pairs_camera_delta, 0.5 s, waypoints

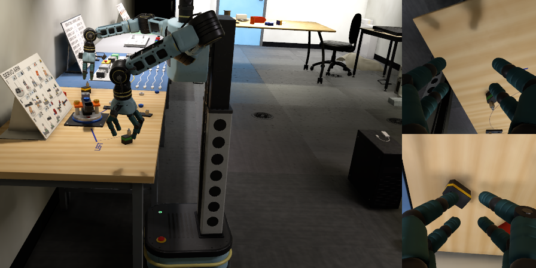R -606 -311 2220, -13 92 36, 17 38 -91, 23, tips 18 -20 131, 19 19 131, -19 19 131, -19 -20 131. L -260 -9 1433, -2 85 53, -97 -14 20, 54, tips 19 35 131, 19 -35 131, -19 -35 131, -19 35 131. Base. Camera 674, 6 -93 -37

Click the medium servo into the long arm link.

R: position x=-28 y=-11 z=+41 rotation rx=-1.9 ry=+36.2 rz=+15.0 grip=+1 thumb thumb_x=+0 thumb_y=+0 thumb_z=-1 index index_x=+0 index_y=+1 index_z=+0 middle middle_x=+0 middle_y=+0 middle_z=+0 ring ring_x=+0 ring_y=+0 ring_z=+0 | L: position x=+0 y=+0 z=+0 rotation rx=+0.1 ry=+0.0 rz=+0.0 grip=+1 thumb thumb_x=+0 thumb_y=-1 thumb_z=+0 index index_x=+0 index_y=+0 index_z=+0 middle middle_x=+0 middle_y=+0 middle_z=+0 ring ring_x=+0 ring_y=+0 ring_z=+0
